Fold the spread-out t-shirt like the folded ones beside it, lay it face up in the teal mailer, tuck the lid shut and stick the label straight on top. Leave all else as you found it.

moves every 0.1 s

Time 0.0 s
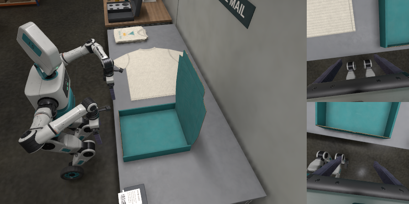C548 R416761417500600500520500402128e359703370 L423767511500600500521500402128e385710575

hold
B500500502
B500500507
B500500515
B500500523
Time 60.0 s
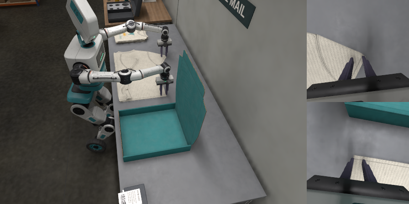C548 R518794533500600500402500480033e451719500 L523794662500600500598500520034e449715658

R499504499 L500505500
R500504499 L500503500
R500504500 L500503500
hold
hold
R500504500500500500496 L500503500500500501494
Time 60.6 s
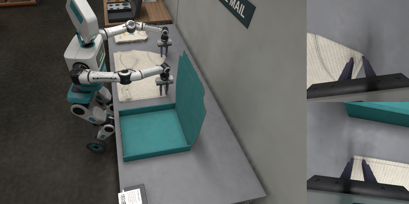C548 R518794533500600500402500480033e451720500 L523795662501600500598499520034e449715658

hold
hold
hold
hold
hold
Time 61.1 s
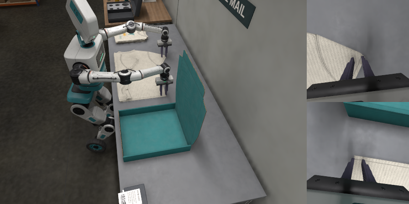C548 R518794533500600500402500480029e451720500 L523795662500600500598500520028e450716657

R501504500500500500494 L500503500500500500495
hold
hold
hold
R501504500500500500495 L500503501500500501495
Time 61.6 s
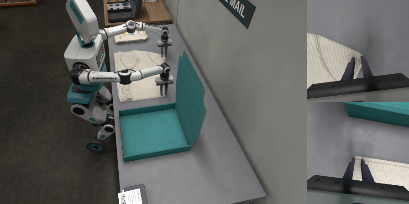C548 R518794533500600500402500480018e451720500 L523795662500600500598500520019e449715657

hold
hold
L500503500500500500500
R501504500500500500495 L500503500500500500495
hold
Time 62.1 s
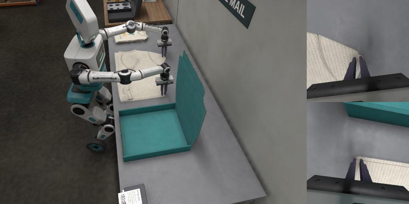C548 R518794533500600500402500480014e451720501 L523795662500600500598500520014e450716657

hold
hold
R500504500500500500495 L500503501500500500496
hold
L500503501500500501497
hold
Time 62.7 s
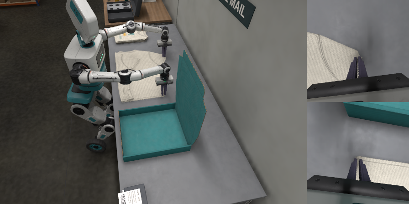C548 R518794533500600500402500480009e451720500 L524795662500600500598500520005e450716657

R501504500500500500497
R501504500500500500504
hold
hold
R500504500500500500490 L500504500500500500495
hold
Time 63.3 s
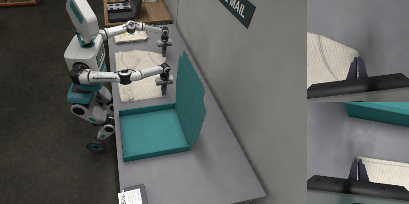C548 R518794533500600500402500480005e451720500 L523795662500600500598500520005e450716657

hold
hold
hold
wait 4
R501505500
hold
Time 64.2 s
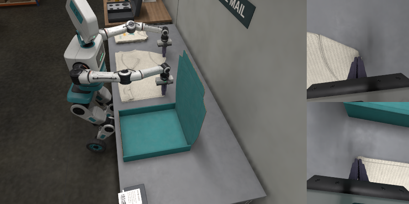C548 R518794533500600500402500480003e451720500 L523795662500600500598500520002e450716657

hold
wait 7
R500503500500500499500 L500499500
R500501500 L499494500
R500499500501500498500 L498487500
R500495500501500497500 L497480500500500499500
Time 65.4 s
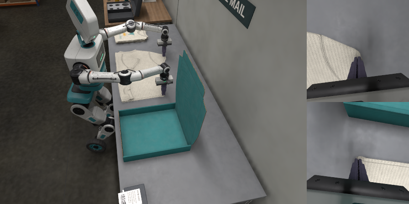C548 R518794533502600500402502480003e451719497 L523792662500600500598500520002e449714658

R499492499501500496500 L495475499
R498491500501500496500 L494473499
R498492499501500496500 L492474499500499499500
R497492499501500496500 L490474498
R496492499501500496500e495489483 L488474498
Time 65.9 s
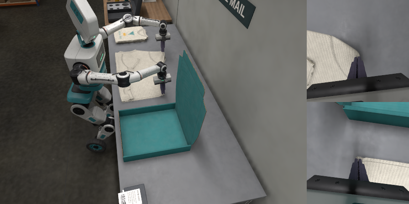C548 R517790533510600502402510481003e450715488 L519777661502600500598498520002e443704666

R495492499501500496500 L486475497500500500500
R495493499502500496500 L484478497
R495493499502500496500 L483479496501500499500
R494494499501500496500 L481480496
R493494499501500496500 L480481496
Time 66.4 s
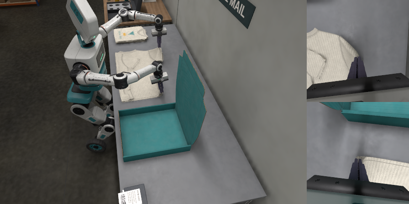C548 R514786532518598504404518481003e447710479 L510765659504600502598496520002e434697674

R493495498501500496500 L481484496
R494497498501500497500 L483487496
R496498499500500498500 L486490497
R497498500 L490494498500500500500
R499499500500500499500 L495497499
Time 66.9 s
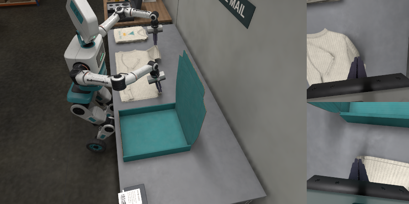C548 R511784532523597505405523481002e445708474 L502758658504600501598496520002e427694679

hold
R500500500
hold
hold
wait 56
R499499499500500499500 L496498499
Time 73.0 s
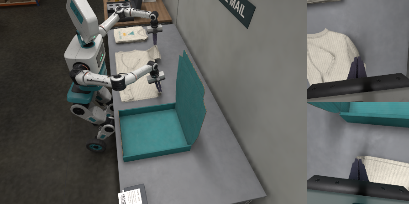C548 R511784532524597505405524481002e445708474 L502758658504600501598496520002e427694679

R497498499501500498500 L491495498
R495497499501500497500 L484491497
R493497499501500497500 L479490496
R492497498501500496500 L474490495500500500500
R491496498501500496500 L471492494
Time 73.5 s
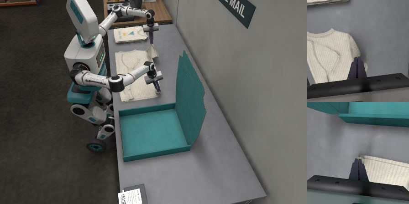C548 R508782531529595507406530482002e442707469 L492754656505600501598495520002e420694684

R490497497501500496500 L469494494e479502513
R489499498501500495500 L468497494e479504513
R489499498501500495500 L468499493e480505512
R490499498501500496500 L468499493
R490500498501500496500 L468501493
